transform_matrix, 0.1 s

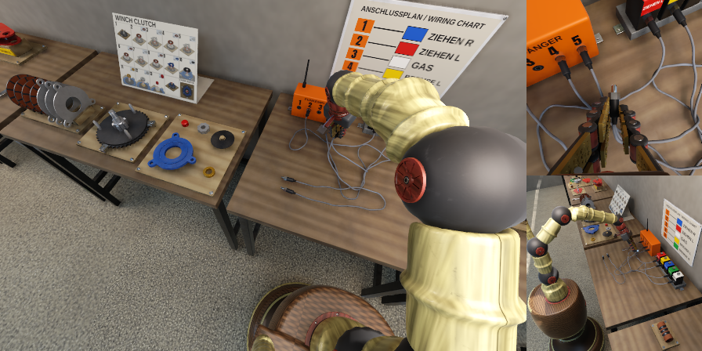R 673 176 107, 37 -15 -92, -36 -93 1, 13. Base. Camera 40 219 735, 48 20 -85, 38 -93 0
matrix: 0.860 -0.357 0.365 0.673 -0.326 -0.934 -0.145 0.176 0.393 0.006 -0.919 0.107; gripper: 0.013
base: 0.000 0.000 0.000

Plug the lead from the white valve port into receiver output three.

matrix: 0.908 -0.197 0.369 0.695 -0.183 -0.980 -0.073 0.214 0.376 -0.001 -0.927 0.107; gripper: 0.000
